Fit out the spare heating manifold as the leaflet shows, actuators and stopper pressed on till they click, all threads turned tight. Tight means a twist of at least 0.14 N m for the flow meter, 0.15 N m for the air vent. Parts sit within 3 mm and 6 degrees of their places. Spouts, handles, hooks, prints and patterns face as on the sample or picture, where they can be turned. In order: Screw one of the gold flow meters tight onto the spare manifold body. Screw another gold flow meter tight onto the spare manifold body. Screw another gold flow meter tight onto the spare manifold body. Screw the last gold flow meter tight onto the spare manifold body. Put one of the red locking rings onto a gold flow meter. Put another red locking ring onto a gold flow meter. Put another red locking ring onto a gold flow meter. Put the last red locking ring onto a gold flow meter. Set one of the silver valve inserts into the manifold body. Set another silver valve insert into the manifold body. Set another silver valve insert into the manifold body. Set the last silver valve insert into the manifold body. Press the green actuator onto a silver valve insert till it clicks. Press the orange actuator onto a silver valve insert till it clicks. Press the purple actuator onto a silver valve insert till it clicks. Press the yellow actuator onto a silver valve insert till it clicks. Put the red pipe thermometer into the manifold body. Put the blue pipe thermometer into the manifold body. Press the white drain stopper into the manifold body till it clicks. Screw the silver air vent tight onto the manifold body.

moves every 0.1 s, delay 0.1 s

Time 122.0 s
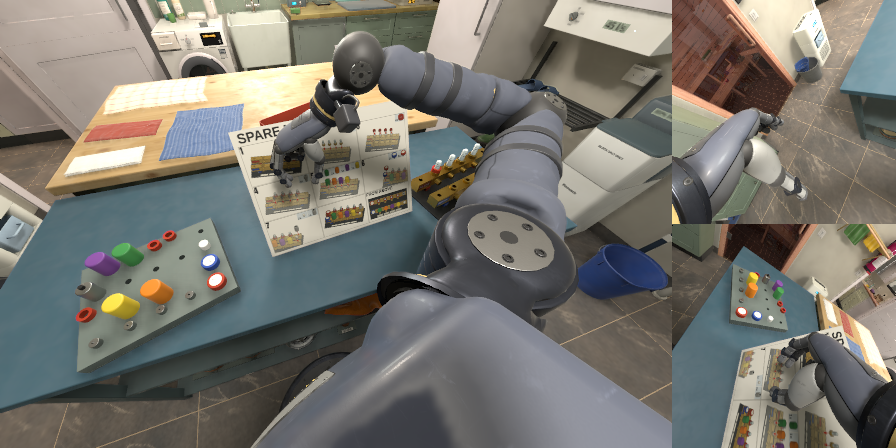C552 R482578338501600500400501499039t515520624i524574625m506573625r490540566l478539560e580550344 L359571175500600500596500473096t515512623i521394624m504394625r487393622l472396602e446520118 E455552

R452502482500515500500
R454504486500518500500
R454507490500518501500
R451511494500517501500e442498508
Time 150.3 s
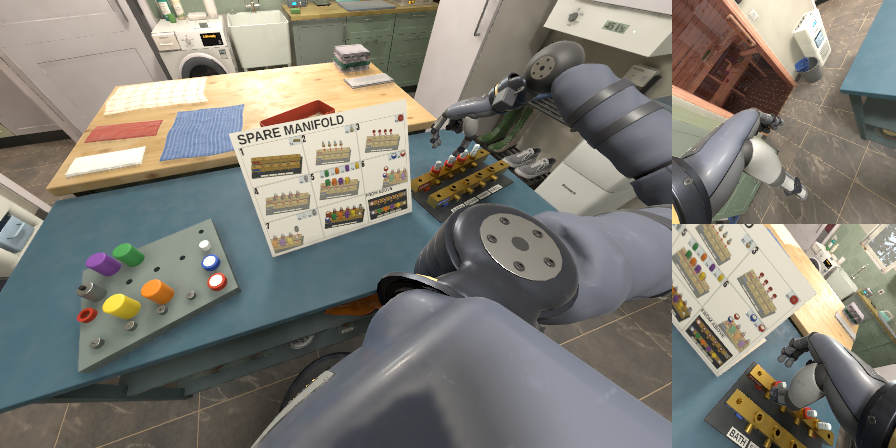C552 R569583374501600501431500573039t515520624i524574625m507574625r490540566l479539559e618554288 L358571175500600500596500473096t515512623i521394624m504394625r487393622l472396602e446520119 E455552

R458497474499480501500
R456498477499480500500
R454499478499480500500
R452501479500480501500e493502525
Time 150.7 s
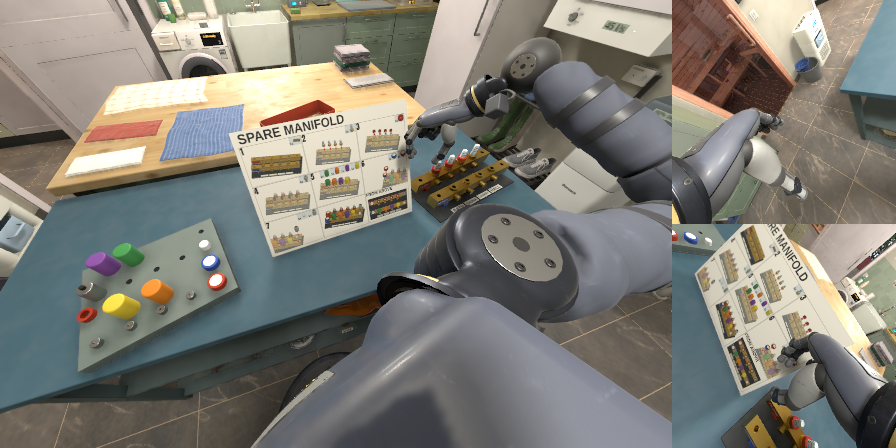C552 R550582363501600500413501549039t515520624i524574625m507574625r490540566l479539560e617555291 L359571175500600500596500473096t515512623i521394624m504394625r488393622l472396602e446520119 E455552

R450502481500481501500e491502530
R448503481500481500500
R447503481500481500500
R447504481499481501500
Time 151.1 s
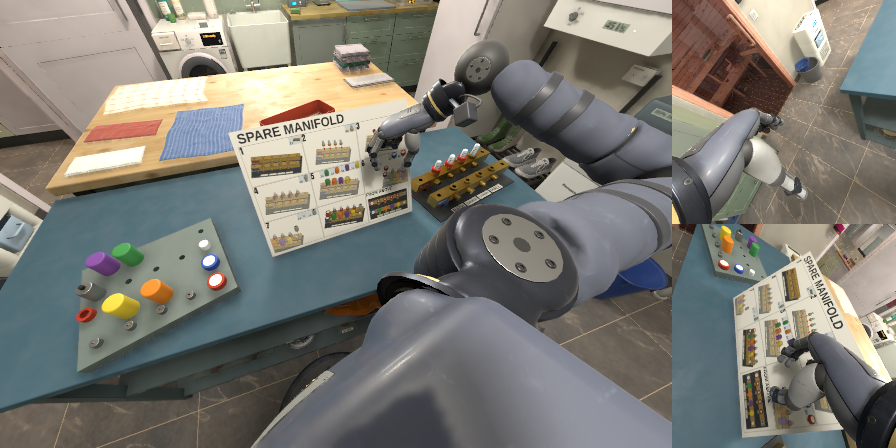C552 R528582354501600501402501522039t515520624i524574625m507574625r490540566l479539560e614554303 L359571175500600500596500473096t515512623i521394624m504394625r488393622l472396602e446520118 E455552

R447504481499482501500
R447504481500482501500
R448504480500483501500
R448504479500484500500
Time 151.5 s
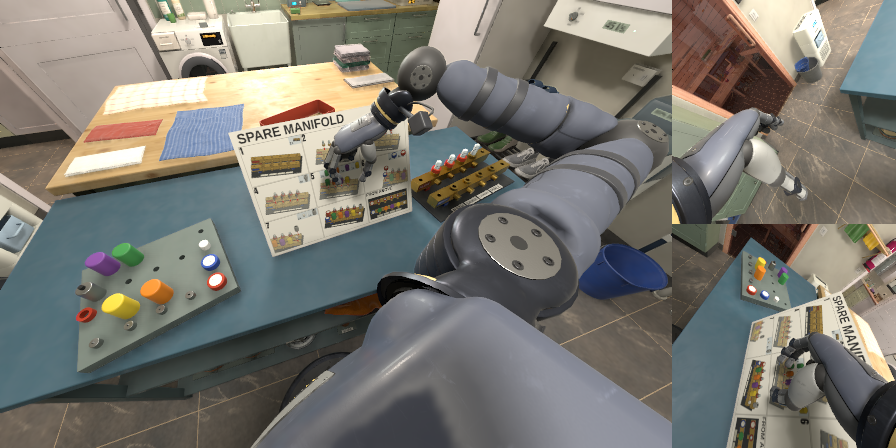C552 R505584346500600500400500494039t515520624i524574625m507574625r490540566l479539560e604551321 L359571175500600500596500473096t515512623i521394624m504394625r488393622l472396602e446520118 E455552

R448504479500486500500
R448505479500487501500
R448505478500489501500
R449506478500491500500e448497531
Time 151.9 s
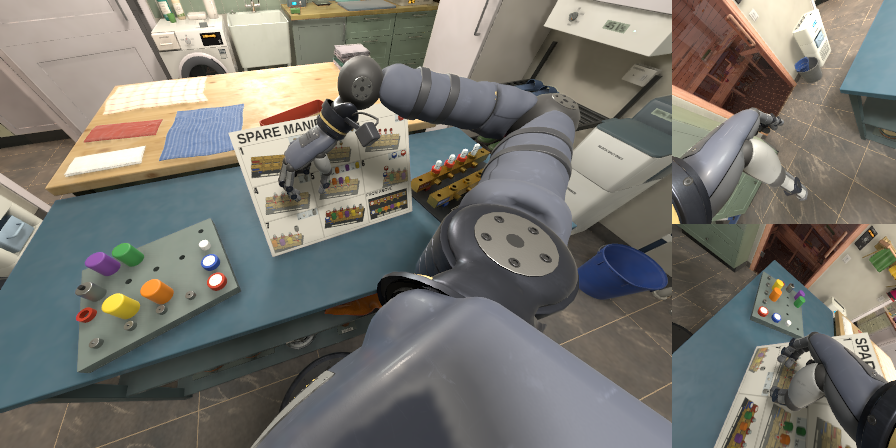C552 R483586336500600500404500473039t515520624i524574625m507574625r490540566l479539560e586550340 L359571175500600500596500473096t515512623i521394624m504394625r487393622l472396602e446520118 E455552

R449506478500493501500e447496527
R450506477500495501500e446497522
R452506477500500501500e447498517
R455506479500506500500e449496512
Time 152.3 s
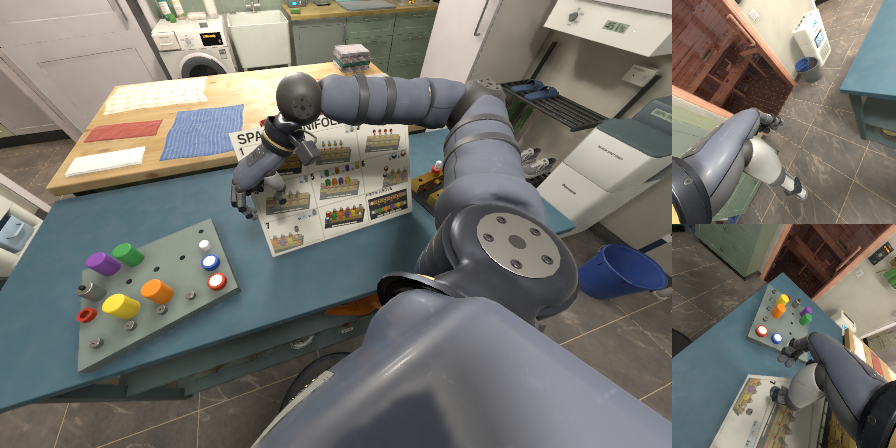C552 R461589326501600500407500464039t515520624i524574625m507574625r490540566l479539560e562549353 L359571175500600500596500473096t515512623i521394624m504394625r488393622l472396602e446520118 E455552

R462505482500511501500e459498508
R467504484501513501500e464498505
R463504482500509501500e455497502
R455506478500504500500e446499500
